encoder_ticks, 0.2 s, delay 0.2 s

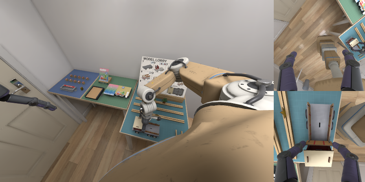R joints 68 36 -109 116 -68 -30 37, 251 -241 936, 1 0 -100, -65 76 -1, 75, tips 0 -47 146, 0 45 147. L joints 131 16 -106 94 -84 39 -105, 376 162 1306, 0 0 -100, 0 -100 0, 126, tips 0 75 146, 0 -74 147. Torso joints 701. Base. Head -36 48. Camera 79 -47 1569, 54 -39 -75, -59 -81 0
2821,2458,810,3368,1275,1702,2467,75,0,-47,146,0,45,147,3538,2224,839,3118,1098,2489,854,126,0,75,146,0,-74,147,701,0,0,2048,1639,2594

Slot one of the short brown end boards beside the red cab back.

2805,2457,807,3343,1296,1693,2439,60,0,-34,145,0,27,145,3538,2224,839,3118,1098,2489,854,126,0,75,146,0,-74,147,701,0,0,2048,1640,2594
